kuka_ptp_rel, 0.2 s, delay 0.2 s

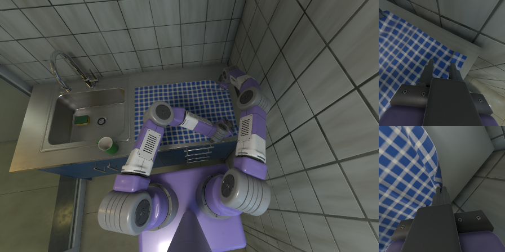R joints 24 77 17 45 -52 38 -45, 676 -328 87, 36 -7 -93, 74 -58 33, 2. L joints -13 96 37 91 -145 46 71, 396 -295 82, 44 -50 -74, -88 -42 -24, 40. Torso joints 397. Camera 29 -9 973, 40 -6 -91, -15 -99 0

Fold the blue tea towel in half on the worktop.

R: PTP_REL {A1 0.28, A2 0.77, A3 0.86, A4 0.09, A5 0.69, A6 4.68, A7 -6.41}
R: GRIP(3.1)
L: PTP_REL {A1 5.99, A2 -3.41, A3 -0.10, A4 7.86, A5 0.39, A6 3.02, A7 3.88}
